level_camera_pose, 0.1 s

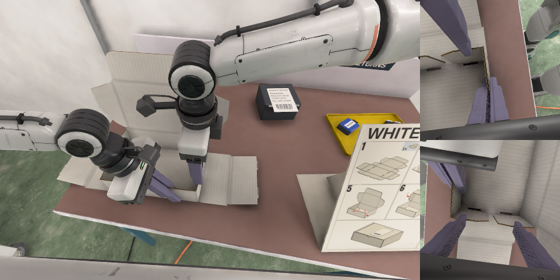R -22 409 240, 0 100 3, 13 -3 99, 90. L -88 466 175, 42 91 -5, -13 1 -99, 3. Head 3 53. Camera 495, 0 80 60, 100 0 0
R495602310500600503513497599090 L478617294542591495487501401003 E500500

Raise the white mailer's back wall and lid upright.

R493605309500600500513500599090 L478619294542591494487500401000
